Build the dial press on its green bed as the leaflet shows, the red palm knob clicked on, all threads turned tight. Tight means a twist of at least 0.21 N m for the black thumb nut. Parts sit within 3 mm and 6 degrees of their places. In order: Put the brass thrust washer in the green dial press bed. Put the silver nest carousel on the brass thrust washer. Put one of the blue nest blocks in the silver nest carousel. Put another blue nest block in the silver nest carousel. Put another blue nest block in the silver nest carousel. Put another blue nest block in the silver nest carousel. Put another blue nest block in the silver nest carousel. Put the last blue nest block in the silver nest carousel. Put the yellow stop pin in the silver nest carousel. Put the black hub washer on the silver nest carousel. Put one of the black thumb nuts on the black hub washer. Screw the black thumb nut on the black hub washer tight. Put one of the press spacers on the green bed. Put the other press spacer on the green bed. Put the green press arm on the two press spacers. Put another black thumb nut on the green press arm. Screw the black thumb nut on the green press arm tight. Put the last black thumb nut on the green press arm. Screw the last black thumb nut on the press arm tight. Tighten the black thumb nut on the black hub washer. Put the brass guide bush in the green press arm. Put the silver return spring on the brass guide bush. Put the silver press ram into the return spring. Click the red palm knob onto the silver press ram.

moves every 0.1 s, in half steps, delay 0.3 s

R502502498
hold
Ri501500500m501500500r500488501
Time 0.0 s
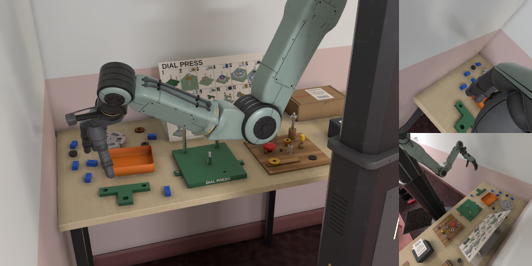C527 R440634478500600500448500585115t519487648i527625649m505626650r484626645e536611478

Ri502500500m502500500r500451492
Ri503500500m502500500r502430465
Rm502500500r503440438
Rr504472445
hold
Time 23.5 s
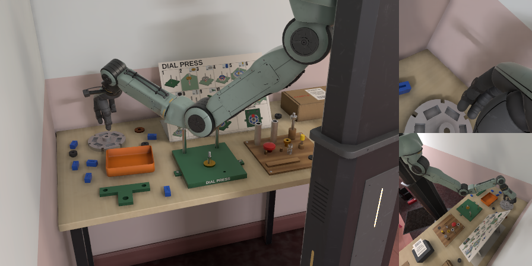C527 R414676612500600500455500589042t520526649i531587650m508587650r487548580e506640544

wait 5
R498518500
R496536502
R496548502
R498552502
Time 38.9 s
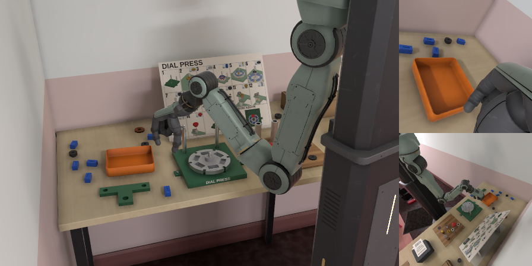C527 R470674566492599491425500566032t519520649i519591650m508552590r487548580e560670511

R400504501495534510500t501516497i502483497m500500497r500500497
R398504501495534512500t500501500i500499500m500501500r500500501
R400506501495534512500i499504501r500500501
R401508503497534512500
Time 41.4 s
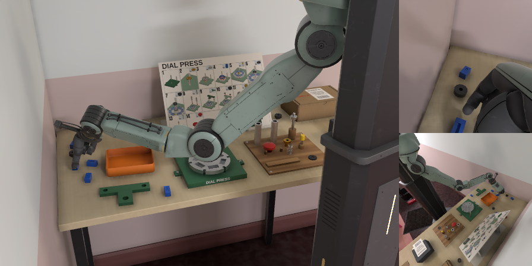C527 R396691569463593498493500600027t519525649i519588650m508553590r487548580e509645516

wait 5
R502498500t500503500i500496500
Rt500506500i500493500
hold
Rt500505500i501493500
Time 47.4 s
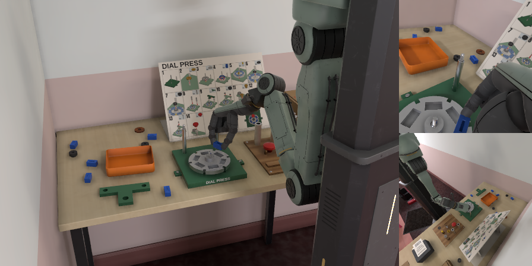C527 R517678573473593473428500570016t521531648i520579650m508554576r487552568e577672496

R502512498
R502508498
R500508496
hold
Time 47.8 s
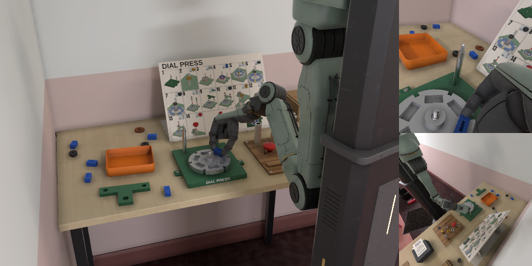C527 R517684573471592474430498571016t521531648i520579650m508554576r487552568e578672491

R500504498
hold
Rt500515496
Rt500512497i502489497
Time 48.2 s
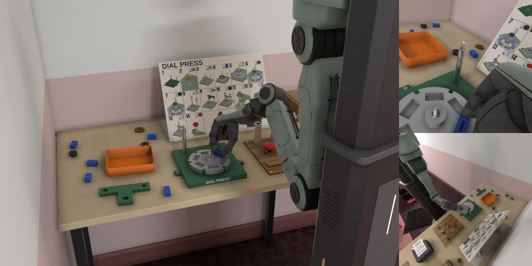C527 R517685573471592474430498571016t521531648i520579650m508554576r487552568e578672491

Rt500504499i501496499
Rt500499500i500501500
hold
Rt500499500
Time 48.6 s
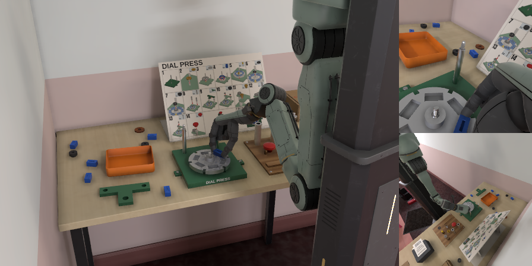C527 R517685573472592474430498571016t521531648i521579650m508554576r487552568e578672491

Rt500499500i500501500
Rt500496500i500502500
Rt499495500i499504499
Rt499495500i499502499
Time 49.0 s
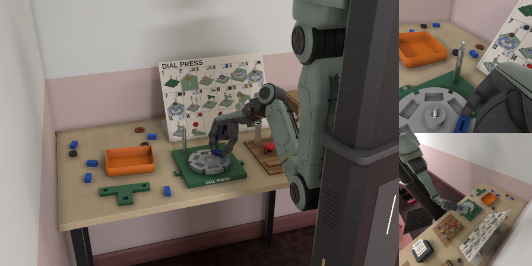C527 R517685573471592474430498571018t521530648i520581650m508554576r487552568e578672491

Rt499495501
hold
Ri500500501
hold
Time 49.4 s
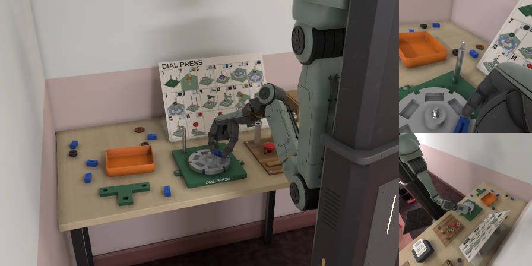C527 R517685573471592474430498571023t521527648i520584649m508554576r487552568e578672491

hold
hold
R502492496t499499500
R500476496502502500500
R494454495504508496500t500501500i500501500m500499503r500499502
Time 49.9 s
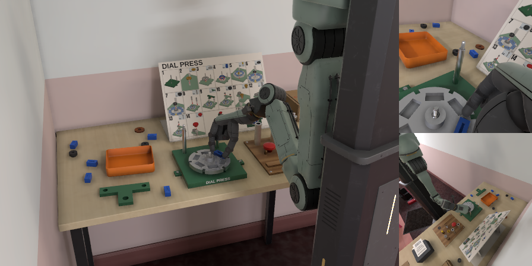C527 R517685573471592474430498571025t521525649i520584650m508554576r487552568e578672491

R488438495507514493500t500503500m500498508r500498506
R470430493509518491500m500498509r500499506
R451430492509518489500t499502500m500499508r500499507
R438446493507516489500m500500506r500499506
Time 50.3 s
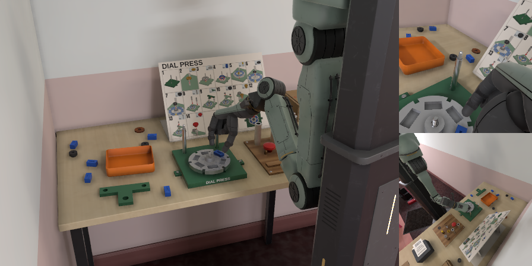C527 R516679573472593476432498573026t520524649i520584650m508554576r487552568e578672492

R432464496507516489500m500500503r500498505
R428474498507516491500m500501502r500499503
R420482501507516491500m500501502
R413490506507518489500
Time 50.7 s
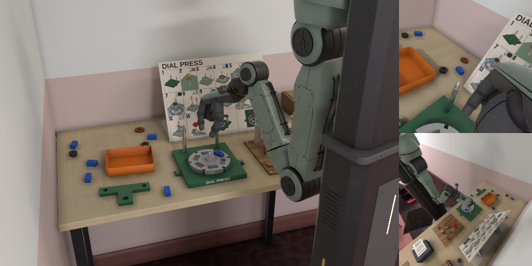C527 R505664573478597487444499583022t520527649i520585650m508552587r487549577e574672503

R406498516507520487500
R403508528507520485500
R408516542507520485500
R417522553507522485500
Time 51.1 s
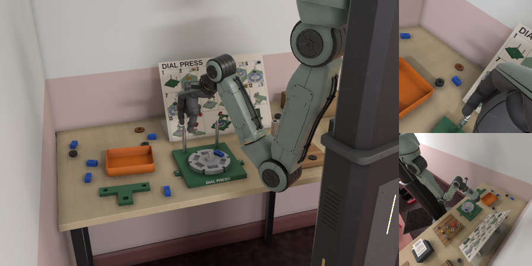C527 R487660575486599494456499590023t520527649i520585650m508552589r487548579e560670513

R430526562505522484500
R440528569505520486500
R451532572505518486500
R461534573505518486500
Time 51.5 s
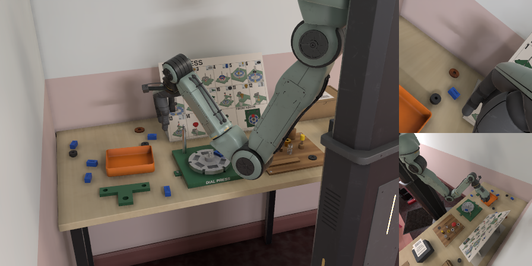C527 R467664585499600499471500596023t520527649i520585650m508553590r487548579e541663520

R469534574503518488500
R476534570503516488500
R480534567503516490500
R485532557503514492500
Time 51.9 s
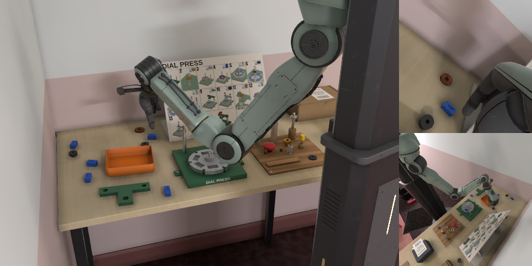C527 R457670602510599501486500599023t520527649i520585650m508553590r487548579e527655528

R492528543503510492500
R498524528501508494500
R503518516
R503510506502502500500
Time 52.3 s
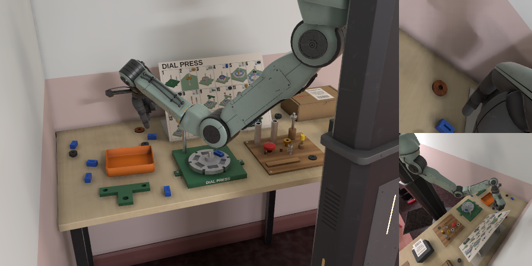C527 R452676615519598500497500600023t520527649i520585650m508553590r487548579e518646536

R504504500
hold
hold
hold
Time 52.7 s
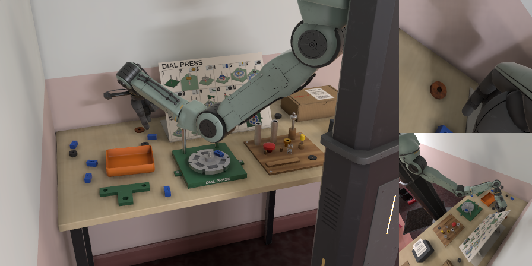C527 R452679618521598500500500600023t520527649i520585650m508553590r487548579e516642538

hold
hold
R502500498
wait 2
R506516499t500503500i500496500
R510534499t500502499i500497499
R512546497t500511498i501488498m500500498r500500499
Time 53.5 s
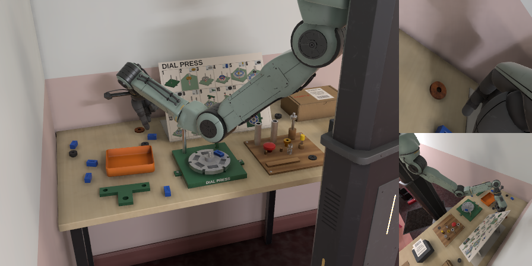C527 R452680619521598500500500600023t520527649i520585650m508553590r487548579e516642538

R512550497t499501500i500498500m499500500r500500501
R510542497t500503500i500497500r500500501
R508528499t501515496i502485496m500500498r500500498
R504512498t500499500i500502500m500500501r500500499
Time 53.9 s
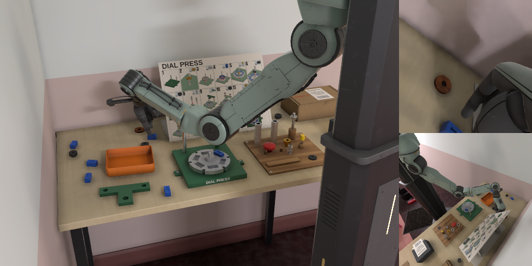C527 R454687619521598500500500600013t520533648i521578649m508553589r487548579e518644537

Rt500496501r500500501
R502500496t500492502i499509502m500500502r500500501
Rt500497501i499504501r500500501
Rt500501500i500499500
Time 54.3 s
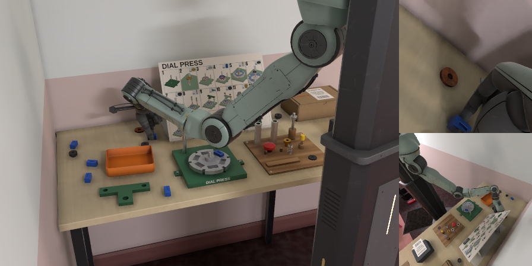C527 R455693619521598500500500600008t520537647i521575649m508552589r487548578e520646537

R502500498t500506500i500495500
Rt500506500i501494500
Ri501495500
Rt500504500i501494500
Rt500504500i500495500
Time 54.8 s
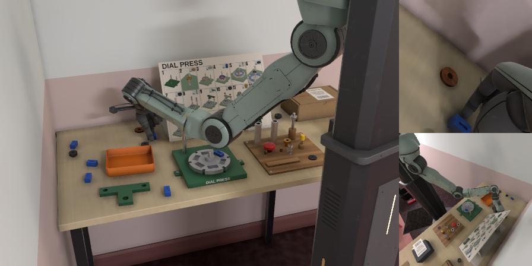C527 R455693619521598500500500600013t520534649i521579650m508552590r487548580e520646537

Rt500504500i500495500
Rt500505498i500495498m500500499r500500499
Rt501510496i502490496m500500496r500500497
Rt502515495i503485494r500500496
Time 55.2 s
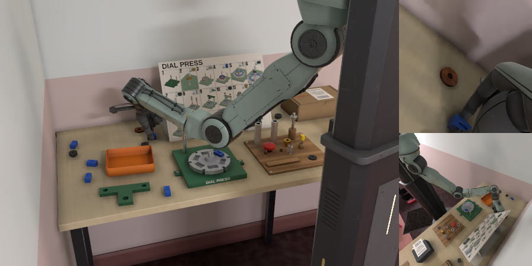C527 R455693619521598500500500600005t520538649i521573651m508552590r487548580e520646537

Rm500500496
R502486498t501514496m500500496r500500497
R500470496m500500496r500500497
R501462486500498500500m500500496r500500497
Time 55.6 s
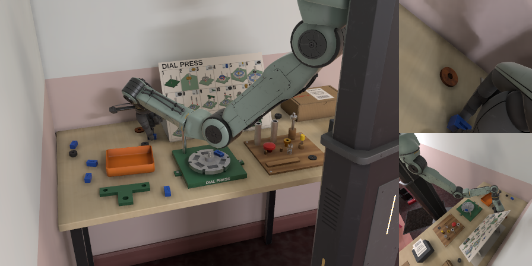C527 R455693619521598500500500600003t520540648i522571650m508553587r487548577e520646537

R504460472500496500500m500500496r500501497
R516456457500496500500t502514496m500500496r500501497
R531452449500494500500
R552454452500492498500m500500497r500501497
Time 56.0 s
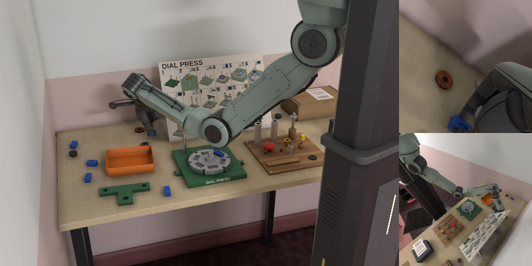C527 R455687618520598500500500600003t519540648i522571650m508553582r487548573e520646536

R572458462500492498500
R585468471498494498500m500501498r500501498
R596476476498494498500
R603486475498492498500t503515496r500501499
